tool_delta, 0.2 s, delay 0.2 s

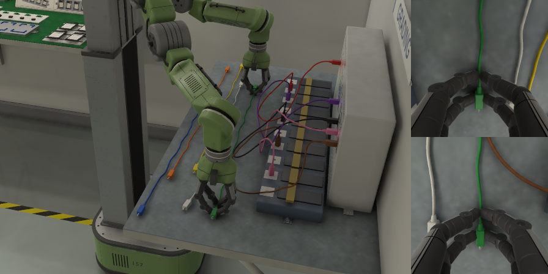R 42 800 907, 0 100 0, 98 0 -22, 0, tips 19 -5 148, 18 9 148, -18 13 146, -18 -11 146. L 190 800 1526, 1 100 0, -97 1 23, 0, tips 18 7 147, 18 -8 148, -18 -12 146, -18 11 146. Base. Camera 816, 1 55 83, 100 -2 0

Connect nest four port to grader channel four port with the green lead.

R501499501500500500500t500541465i500446449m500449455r500552453 L500501501500500500501t500459467i500553449m500551454r500449455 B500500500
